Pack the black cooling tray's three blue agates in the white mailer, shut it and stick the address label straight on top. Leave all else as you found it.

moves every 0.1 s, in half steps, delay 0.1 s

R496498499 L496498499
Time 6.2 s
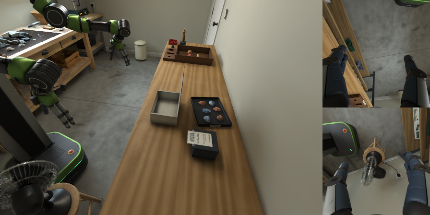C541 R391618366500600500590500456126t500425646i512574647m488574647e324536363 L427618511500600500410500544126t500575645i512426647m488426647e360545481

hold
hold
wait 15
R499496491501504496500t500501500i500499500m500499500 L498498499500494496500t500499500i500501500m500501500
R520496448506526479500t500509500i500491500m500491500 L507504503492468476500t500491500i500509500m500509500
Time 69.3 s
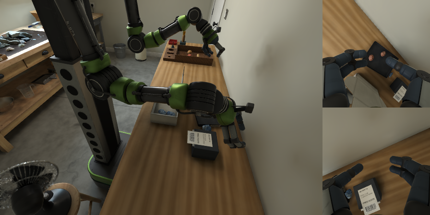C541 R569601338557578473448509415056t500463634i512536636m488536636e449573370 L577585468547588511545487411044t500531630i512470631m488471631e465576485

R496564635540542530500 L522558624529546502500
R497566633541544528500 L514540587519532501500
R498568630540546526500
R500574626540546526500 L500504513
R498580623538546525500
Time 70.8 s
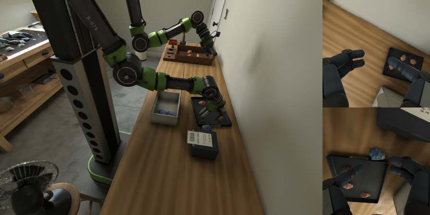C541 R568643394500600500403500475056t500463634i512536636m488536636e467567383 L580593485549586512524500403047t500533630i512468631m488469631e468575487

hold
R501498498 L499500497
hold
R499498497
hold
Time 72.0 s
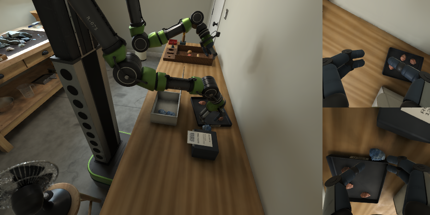C541 R569643394500600500403500474046t500467642i512530641m488530641e468567383 L580593485549586512524500403047t500533630i512468631m488469631e468575487

Ri500506504m500506504
Rt500498501i500506503m500506503
Ri500505502m500505502
hold
hold
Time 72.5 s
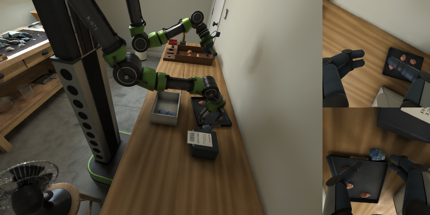C541 R568643394500600500403500474062t500459645i512539646m488539646e468567383 L580593485549586512524500403047t500533630i512468631m488469631e468575487

hold
hold
R496498499
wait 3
R496520499
R497540497
R497552497
R499548497
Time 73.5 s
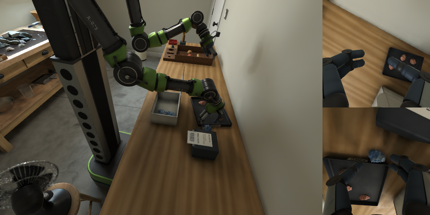C541 R568649394500600500403500474062t500459645i512539646m488539646e469566383 L580593485549586512524500403047t500533630i512468631m488469631e468575487

R499540497
R498534499
R496526499
R498520499
hold
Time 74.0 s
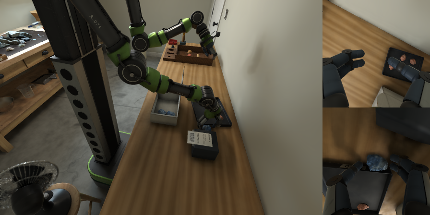C541 R568656393500600500403500474062t500459645i512539646m488539646e472565383 L580593485549586512524500403047t500533630i512468631m488469631e468575487

hold
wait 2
Rt500510500i500491500m500491500
Rt500510502i500494502m500494502
hold
Rt500509502i500494502m500494502
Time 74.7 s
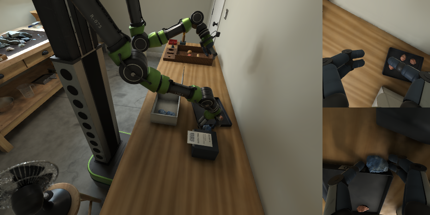C541 R568657393500600500403500474051t500466646i512534647m488534647e473564383 L580593485549586512524500403047t500533630i512468631m488469631e468575487

Rt500510501i500494502m500494502
Rt500510501i500492501m500494502
Rt500511500i500492500m500494502
Rt500513499i500490500m500493501
Rt500515497i500490499m500492500
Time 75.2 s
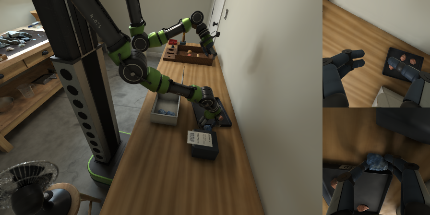C541 R568657393500600500403500474032t500479648i512526649m488529650e473564383 L580593485549586512524500403047t500533630i512468631m488469631e468575487

R498504499t500517495i500489499
Rt500519492i500488497
Rt500518491
Ri500490497
Rt500496498i500506500m500504501
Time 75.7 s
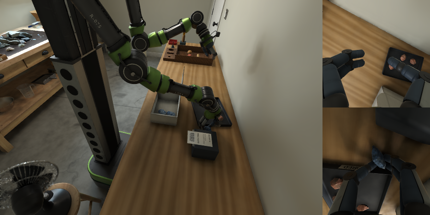C541 R568656393499600500403499474005t500501641i512518649m488528651e474564383 L580593485549586512524500403047t500533630i512468631m488469631e468575487

Rt500489503i500513503m500511501
Rt500487504i500514503m500514501
Rt500486504i500513501m500514501
Rt500486503i500510500m500514500
Rt500486503i500510500m500514500
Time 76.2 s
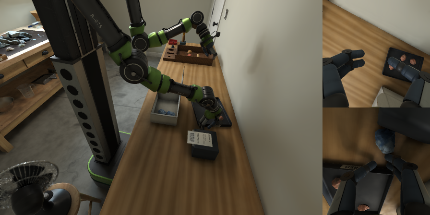C541 R569656394500600500403500474028t500488644i512531651m488534651e474564383 L581593485549586512524500403047t500533630i512468631m488469631e468575487

Rt500487502i500505500m500513500
Rt500487501i500501500m500508500
Rt500488500m500501500
Rt500491500i500498500m500493501
Ri500497500m500488500
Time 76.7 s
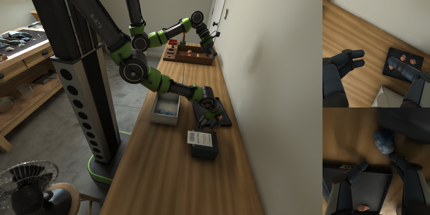C541 R569656394499600500403499474054t500468646i512537650m488542651e474564383 L580593485549586512524500403047t500533630i512468631m488469631e468575487

Rm500486500
Ri500499500m500486499
Ri500501500m500486499
R500502500m500486498
R500488500
